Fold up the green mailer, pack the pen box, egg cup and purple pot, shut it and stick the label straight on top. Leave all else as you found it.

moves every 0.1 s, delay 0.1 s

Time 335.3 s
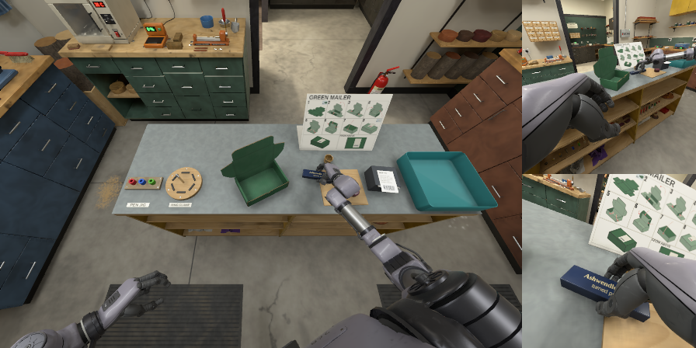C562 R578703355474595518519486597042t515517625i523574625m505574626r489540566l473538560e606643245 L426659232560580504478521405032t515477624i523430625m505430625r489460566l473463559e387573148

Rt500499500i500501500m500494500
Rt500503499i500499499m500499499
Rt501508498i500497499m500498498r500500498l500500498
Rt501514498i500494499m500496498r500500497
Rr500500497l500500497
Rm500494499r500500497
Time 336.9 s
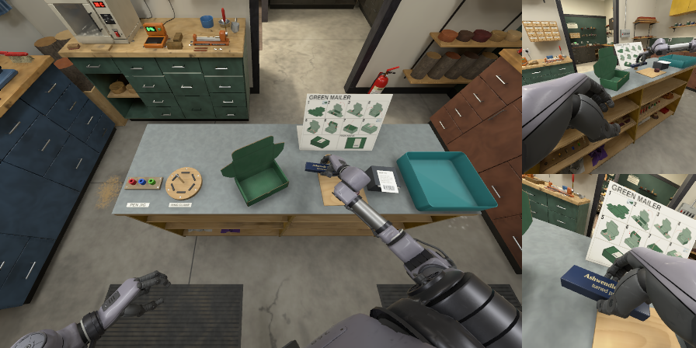C562 R575681355474595518516486598038t515519624i523572625m505571625r488542556l472539551e618635247 L427659232560580504478521405032t515477624i523430625m505430625r489460566l473463559e387573148

R453483494501487501500
R448495493501485500500
R445499493501484500500
R445500493501484501500
R446500495501485501500
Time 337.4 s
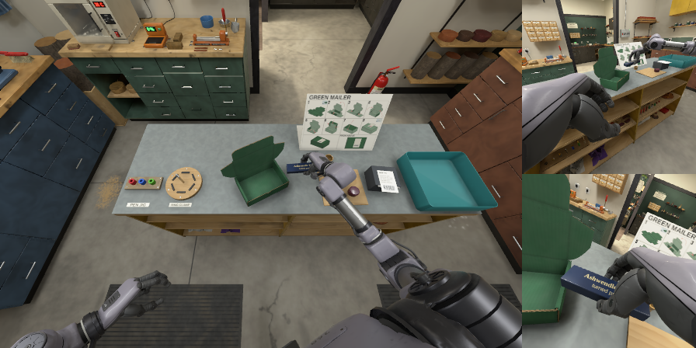C562 R547677351469594512489484598038t515519624i523572625m505571625r488542556l472539551e598647247 L426659232560580504478521405032t515477624i523430625m505430625r489460566l473463559e387573148

R445500496501485500500
R444500497501485500500
R446500497501486501500
R446501495501487501500
R448504493501488500500
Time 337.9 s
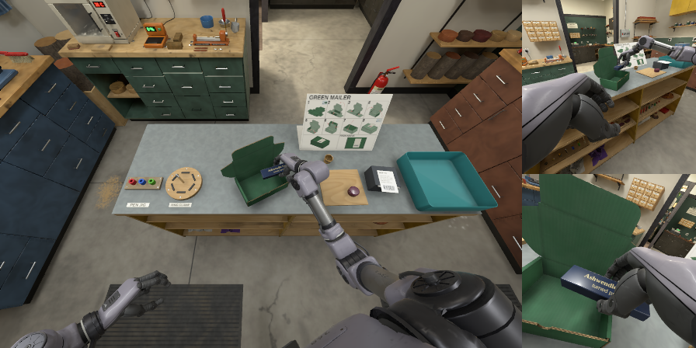C562 R516677348466594505463482591038t515519624i523572625m505571625r488542556l472539551e569653249 L426659232560580504478521405032t515477624i523430625m505430625r489460566l473463559e387573148

R455515495501491500500
R466525497500494500500
R482518499
R494506500
hold
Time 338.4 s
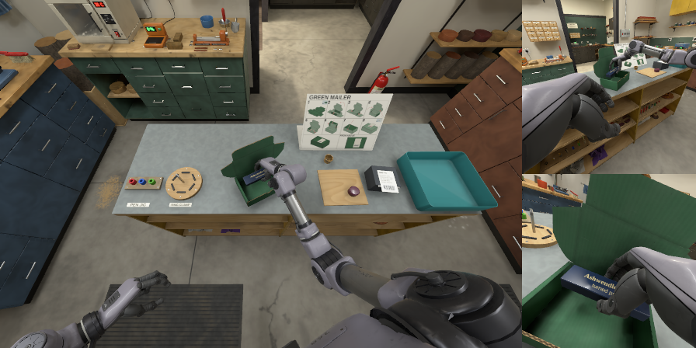C562 R501684347466594502454481587038t515519624i523572625m505571625r488542556l472539551e555653249 L426659232560580504478521405032t515477624i523430625m505430625r489460566l473463559e387573148

hold
hold
hold
R500515501
R500531501
R500536501
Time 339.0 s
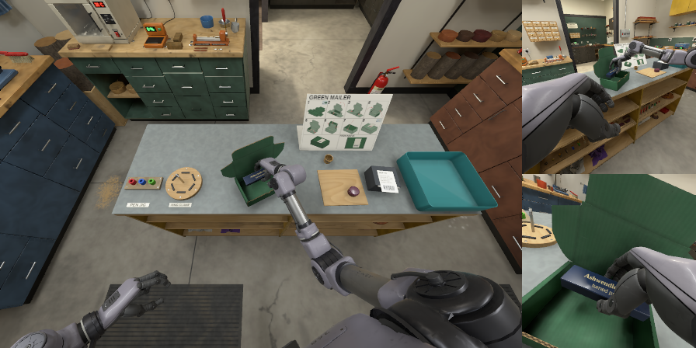C562 R501689347466594502454481587038t515519624i523572625m505571625r488542556l472539551e555653249 L426659232560580504478521405032t515477624i523430625m505430625r489460566l473463559e387573148

R500533501
R500527501
R500518501
R500510501
Rt500508499i500496500m500496499r500501500l500501500
